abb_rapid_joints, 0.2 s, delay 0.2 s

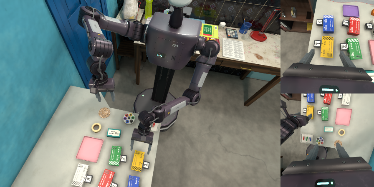R joints 131 42 -112 91 -83 28 119, 542 -215 328, 16 13 -98, 33 -94 -7, 60. L joints 39 2 -39 77 -4 -81 -132, 668 17 97, 57 7 -82, 12 -99 0, 86. Torso joints 710. Camera 875 63 1004, -52 -16 -84, -33 94 3
T_ROB_R: MoveAbsJ [130.7,41.9,-112.5,90.9,-83.4,28.1,118.6], vmax, fine, tool0;
T_ROB_R: g_MoveTo 60.2;
T_ROB_L: MoveAbsJ [38.7,1.8,-38.7,77.3,-4.2,-81.3,-131.8], vmax, fine, tool0;
T_ROB_L: g_MoveTo 86.0;
Set_torso [710.2];

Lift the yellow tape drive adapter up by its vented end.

T_ROB_R: MoveAbsJ [130.9,41.6,-112.2,90.4,-84.1,28.3,118.3], vmax, fine, tool0;
T_ROB_L: MoveAbsJ [38.9,1.6,-38.4,77.6,-4.2,-81.8,-132.0], vmax, fine, tool0;
Set_torso [695.4];
